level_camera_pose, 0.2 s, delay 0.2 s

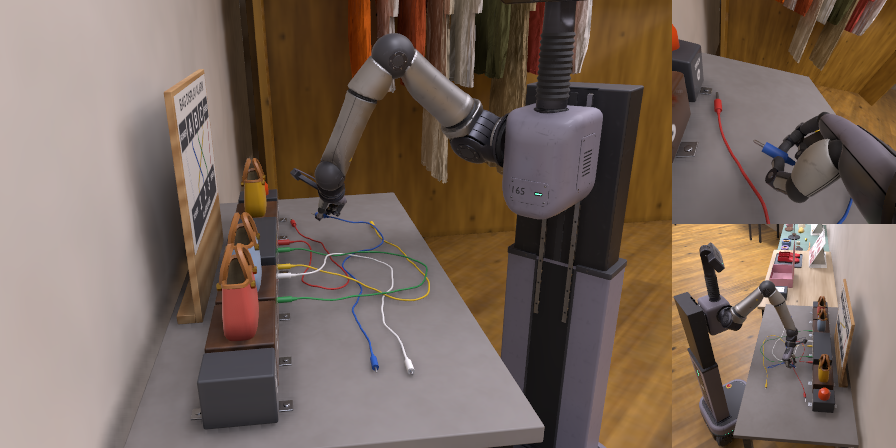R -52 492 1373, -39 89 25, 53 0 85, 1, tips 14 28 90, 16 46 92, 5 38 53, -8 36 47. Base. Camera 562, -1 35 94, 100 4 0
R487623593461589525553500585001t500500500i500500500m500500500r500500500 B500500500

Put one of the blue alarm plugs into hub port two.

R481625561456590503506500600000t502511495i502491495m500500501
